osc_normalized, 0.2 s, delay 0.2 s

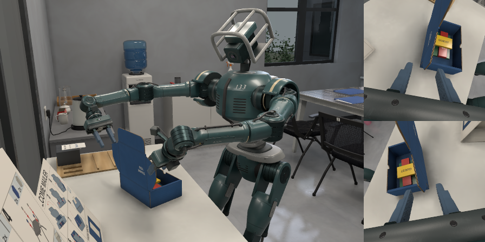R 602 -250 189, -5 71 -70, 100 1 -6, 45. L 603 114 188, -4 -71 -70, -100 0 6, 45. Base. Camera 1189 972 635, -61 -75 -26, -77 64 -2

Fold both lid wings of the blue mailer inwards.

[-0.020, 0.033, -0.041, 0.007, -0.027, -0.014, 0.57, -0.011, -0.044, -0.040, 0.000, -0.029, -0.007, 0.56, 0.000, 0.000, 0.000]
